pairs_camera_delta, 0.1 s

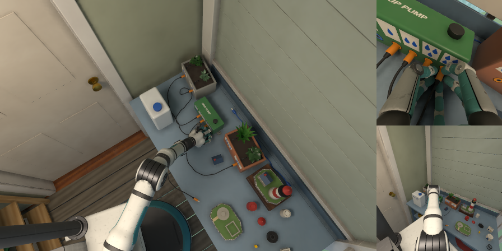R 111 42 1508, 61 -30 74, 30 94 14, 21, tips 0 -20 146, 20 -7 145, 11 15 145, -10 14 145, -17 -6 145. Base. Camera 1474, -4 -32 -95

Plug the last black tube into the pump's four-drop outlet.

position x=-2 y=+1 z=-2 rotation rx=-0.5 ry=+3.8 rz=-1.3 grip=+14 thumb thumb_x=+0 thumb_y=-5 thumb_z=+1 index index_x=+3 index_y=-1 index_z=+2 middle middle_x=+4 middle_y=+5 middle_z=+1 ring ring_x=-5 ring_y=+7 ring_z=+2 little little_x=-10 little_y=-3 little_z=+2 | base forward=+0 left=+0 turn_left=+0.0
